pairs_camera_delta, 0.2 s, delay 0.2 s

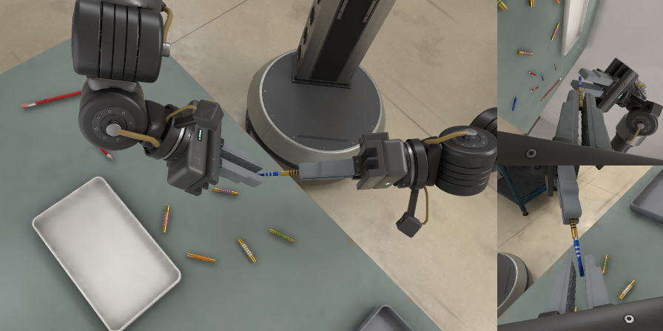R 6 10 559, 76 36 54, 0 84 -55, 12. L 84 9 555, -99 7 12, -13 -21 -97, 6. Camera 636, 11 -42 -90

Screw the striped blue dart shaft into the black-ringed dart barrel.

R: position x=+0 y=+0 z=+0 rotation rx=-0.1 ry=-0.1 rz=+0.0 grip=-12 | L: position x=+0 y=+0 z=+0 rotation rx=+0.0 ry=+0.1 rz=+0.0 grip=+10
